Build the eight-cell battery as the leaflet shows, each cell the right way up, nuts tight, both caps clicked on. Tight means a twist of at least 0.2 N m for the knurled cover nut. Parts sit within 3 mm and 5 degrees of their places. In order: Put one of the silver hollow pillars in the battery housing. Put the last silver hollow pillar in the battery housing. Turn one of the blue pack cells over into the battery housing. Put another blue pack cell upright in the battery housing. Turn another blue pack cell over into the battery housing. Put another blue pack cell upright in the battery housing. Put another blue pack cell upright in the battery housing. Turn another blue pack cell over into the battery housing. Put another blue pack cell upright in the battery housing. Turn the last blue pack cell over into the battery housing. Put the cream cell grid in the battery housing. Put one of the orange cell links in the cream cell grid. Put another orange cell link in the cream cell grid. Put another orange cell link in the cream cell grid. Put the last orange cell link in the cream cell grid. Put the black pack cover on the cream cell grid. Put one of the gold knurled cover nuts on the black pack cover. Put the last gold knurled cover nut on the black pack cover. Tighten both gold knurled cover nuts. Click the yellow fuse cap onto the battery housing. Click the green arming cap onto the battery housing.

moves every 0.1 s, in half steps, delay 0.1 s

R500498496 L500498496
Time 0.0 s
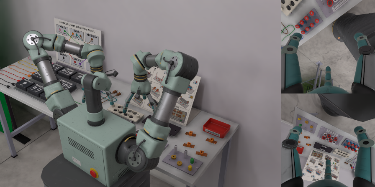C534 R494728572500600500423500564142t500418647i571541647m429541647e531647517 L441736605500600500577500436142t500582647i571459647m429459647e373660606

B500505502
B500516508
B499530515
B498539519
B499539519
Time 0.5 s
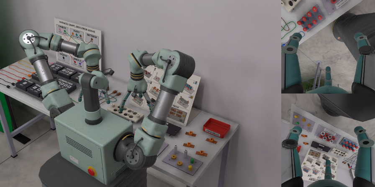C534 R487728577499600500421499562142t500418647i571541647m429541647e526647522 L434735609500600500579500438142t500582647i571459647m429459647e366660609

B499532515
B499518509
L518492486
hold
hold
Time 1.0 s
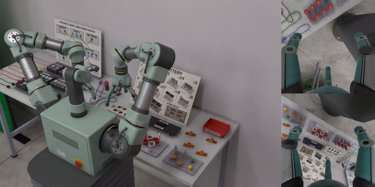C534 R473728587500600500419500559142t500418647i571541647m429541647e516647533 L419736616501600500581499441142t500582647i571459647m429459647e352659613

R494498503
hold
hold
hold
hold
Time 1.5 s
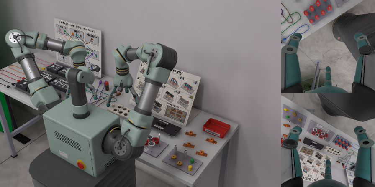C534 R473728587500600500419500559142t500418647i571541647m429541647e515647534 L419736617501600499581499441142t500582647i571459647m429459647e351661613

hold
hold
hold
hold
R498484498t500502500i499499500m501499500
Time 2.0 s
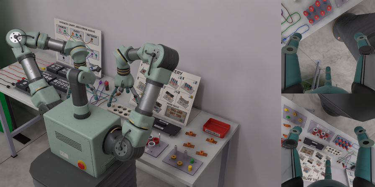C534 R474728586500600500419500559142t500418647i571541647m429541647e515647534 L420736616500600500581500441142t500582647i571459647m429459647e351660613

R502466496500498500500t500510500i492495500m508495500
R507432495500494500500t500512500i490494500m510494500
R513408495502488500500t500511500i491495500m509495500
R529404495500474500500t500507499i491495499m509495499
R549418495500462500500t500506500i491495500m509495500
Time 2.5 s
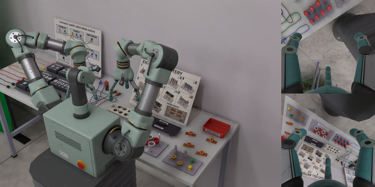C534 R475718586500600500417500555122t500431647i560535647m440535647e515645530 L420736616500600500581500441142t500582647i571459647m429459647e351660613

R569450495500454500500t500505500i491495500m509495500
R585482495500452500500t500506500i490494500m510494500
R599512495500450500500t500507500i490494500m510494500
R605532493500450500500t500508500i490494500m510494500
R612550492500450500500t500508500i490494500m510494500
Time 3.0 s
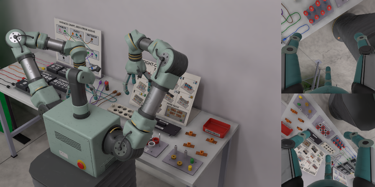C534 R490711586500600500403500526094t500441647i546526647m454526647e523647525 L420736616500600500581499441142t500582647i571459647m429459647e351660613

R613560492500450498500t500508500i490494500m510494500
R615572492500450498500t500508500i490494500m510494500
R613582492500452498500t500508500i489494500m511494500
R610592492500454498500t500511500i489494500m511494500
R601600493500458500500t500512500i495497500m505497500
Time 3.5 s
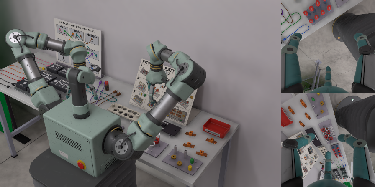C534 R513725585500600500400500491063t500453647i531518647m469518647e540658521 L420736616500600500581499441142t500582647i571459647m429459647e351661613

R591608494500460500500t500512500i495497500m505497500e559564494
R581616495500466500500t500512500
R565624495500470498500t500503499i493496498m507496498
R551632495502476498500t500510497i484491494m516491494
R537636496502482498500t500503499i497499499m503499499
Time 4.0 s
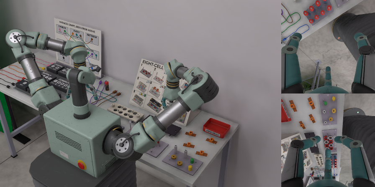C534 R531749584500600499406500466041t500468646i523513646m477513646e552671520 L420736616500600500581500441142t500582647i571459647m429459647e351661613

R527640495502488500500t500509498i493496497m507496497
R517642496t500499502i509505503m491505503
R511642495e535598532
R504636496e529596533
R502626498
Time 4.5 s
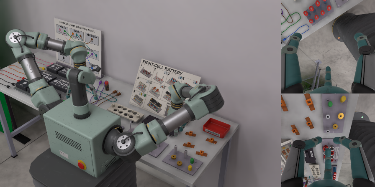C534 R536778584500600500409500460037t500472647i523513646m477513646e560688524 L420736616500600500581500441142t500582647i571459647m429459647e351661613

R500598498
R498570498
R498536498500500498500
R498516498
hold
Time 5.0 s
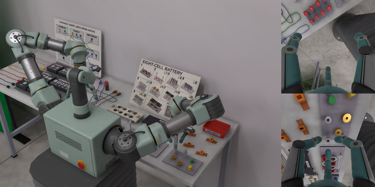C534 R536795584500600500409500460041t500472647i525514646m475514646e563701529 L420736616500600500581500441142t500582647i571459647m429459647e351661613

hold
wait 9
R500496496
hold
hold
R498496496
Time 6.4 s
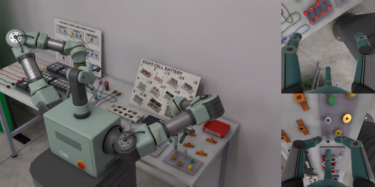C534 R536795584500600500409500460041t500472647i525514646m475514646e563701529 L420736616500600500581500441142t500582647i571459647m429459647e351660613

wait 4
L496496500500496500500
L494496503500492498500
L487494511502484496500
L480494516503476494500
L474492521503468494500
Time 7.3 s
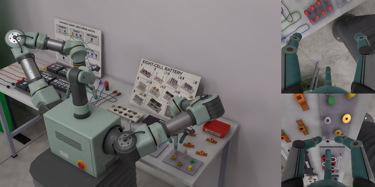C534 R536795584500600500409500460041t500472647i525514646m475514646e563701529 L419735617501600500583499444142t500582647i571459647m429459647e350661612

L467492527503462492500
L461492530501454492500
L454494531501448490500e446534480
L450498533499442488500e442540480
L448502535498438486500e438550479
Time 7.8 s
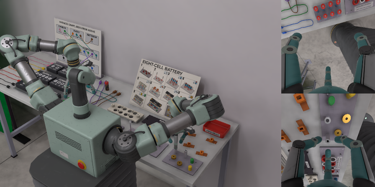C534 R536795584500600500409500460041t500472647i525514646m475514646e563701529 L413734623506600502595494469142t500582647i571459647m429459647e340667610

L448508535494434485500
L446514534492430485500
L448520533488428485500
L455528529484428484500e444586498
R500498498 L461536528482428484500e453596507
